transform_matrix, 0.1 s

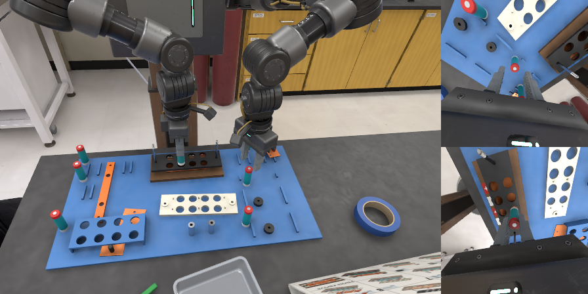R 424 12 106, 1 0 -100, 100 -1 1, 20. L 497 200 110, 0 0 -100, -87 -49 0, 41. Base. Camera 1005 12 662, -71 14 -69, 15 99 5
right matrix: 0.012 1.000 0.005 0.424 1.000 -0.012 -0.002 0.012 -0.002 0.005 -1.000 0.106; gripper: 0.020
left matrix: 0.491 -0.871 0.003 0.497 -0.871 -0.491 0.003 0.200 -0.001 -0.004 -1.000 0.110; gripper: 0.041
base: 0.000 0.000 0.000

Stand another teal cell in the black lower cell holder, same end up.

right matrix: 0.012 1.000 0.005 0.425 1.000 -0.012 -0.002 0.012 -0.002 0.005 -1.000 0.099; gripper: 0.001
left matrix: 0.492 -0.871 0.003 0.497 -0.871 -0.492 0.005 0.200 -0.002 -0.005 -1.000 0.086
